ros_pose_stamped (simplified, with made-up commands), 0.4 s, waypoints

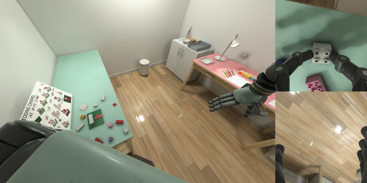R 491 -317 399, 0 0 -100, 0 100 0, 126, tips 0 -75 145, 23 74 147, 0 74 147, -23 74 147. L -34 581 27, 0 0 -100, -78 63 0, 25, tips 0 23 144, 23 -97 134, 0 -20 146, -23 -92 138. Base. Head 20 49. Camera 126 27 799, 62 22 -75, 34 -94 0
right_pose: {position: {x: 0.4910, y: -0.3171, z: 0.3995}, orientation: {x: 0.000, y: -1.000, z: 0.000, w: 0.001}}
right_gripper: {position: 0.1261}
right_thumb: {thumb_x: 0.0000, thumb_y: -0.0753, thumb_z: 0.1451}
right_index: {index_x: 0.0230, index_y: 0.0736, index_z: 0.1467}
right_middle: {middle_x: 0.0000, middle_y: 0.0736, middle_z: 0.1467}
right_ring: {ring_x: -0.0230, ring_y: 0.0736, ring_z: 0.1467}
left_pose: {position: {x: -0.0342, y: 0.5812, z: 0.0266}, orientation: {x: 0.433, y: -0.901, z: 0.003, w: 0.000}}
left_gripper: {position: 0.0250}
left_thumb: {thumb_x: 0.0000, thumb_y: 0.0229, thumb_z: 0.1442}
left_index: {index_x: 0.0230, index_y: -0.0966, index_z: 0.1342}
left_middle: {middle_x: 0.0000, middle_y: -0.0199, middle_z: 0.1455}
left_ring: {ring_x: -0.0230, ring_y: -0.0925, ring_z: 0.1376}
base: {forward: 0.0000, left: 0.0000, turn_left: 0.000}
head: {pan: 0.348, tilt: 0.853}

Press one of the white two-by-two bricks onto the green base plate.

right_pose: {position: {x: 0.4912, y: -0.3171, z: 0.3994}, orientation: {x: 0.000, y: -1.000, z: 0.000, w: 0.000}}
left_pose: {position: {x: -0.0342, y: 0.5808, z: 0.0374}, orientation: {x: 0.433, y: -0.901, z: 0.003, w: 0.000}}
left_gripper: {position: 0.0103}
left_thumb: {thumb_x: 0.0000, thumb_y: -0.0005, thumb_z: 0.1341}
left_index: {index_x: 0.0230, index_y: -0.0880, index_z: 0.1406}
left_middle: {middle_x: 0.0000, middle_y: 0.0151, middle_z: 0.1285}
left_ring: {ring_x: -0.0230, ring_y: -0.0895, ring_z: 0.1394}
base: {forward: -0.0002, left: 0.0000, turn_left: 0.000}
